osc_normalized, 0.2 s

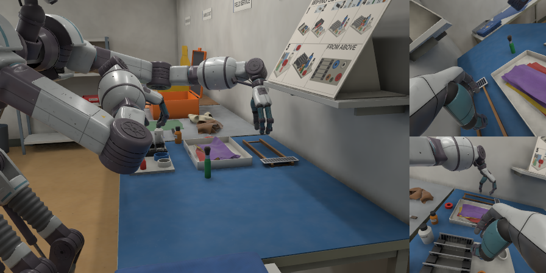R 413 285 153, -5 30 -95, 98 17 0, 28, tips 21 34 153, 30 82 155, 6 82 155. L 827 398 111, 1 -2 -100, -34 94 -2, 64, tips 22 -16 154, 30 -100 154, 6 -100 155. Base. Camera 847 -1097 455, -16 96 -25, 99 16 -2

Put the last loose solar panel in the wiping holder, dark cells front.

[0.104, -0.001, 0.053, 0.056, 0.106, -0.130, 0.53, 0.000, 0.000, 0.000, 0.000, 0.000, 0.000, 0.000, 0.000, 0.000, 0.029, -0.046, -0.015, 0.000, 0.000, 0.000, -0.07, 0.000, 0.000, 0.000, 0.000, 0.000, 0.000, 0.000, 0.000, 0.000, 0.000, 0.000, 0.000]
